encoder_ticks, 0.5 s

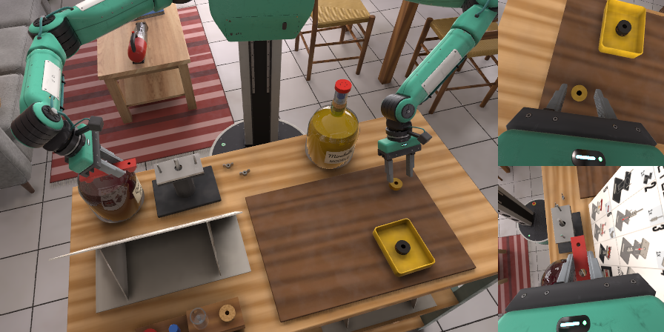R joints 85 54 -78 72 -67 94 -86, 656 -377 272, -12 46 -88, 96 27 0, 26. L joints 92 64 -123 113 -138 54 87, 579 392 72, 49 14 -86, 27 -96 -1, 54. Torso joints 698. Base. Camera 1185 -40 975, -59 -2 -81, 2 100 -4
3012,2663,1161,2866,1285,3122,1074,26,3098,2782,647,3338,473,2668,3038,54,698,0,0,2048

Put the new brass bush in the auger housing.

3014,2663,1161,2867,1285,3124,1075,0,3057,2757,629,3309,421,2637,3087,54,697,0,0,2048
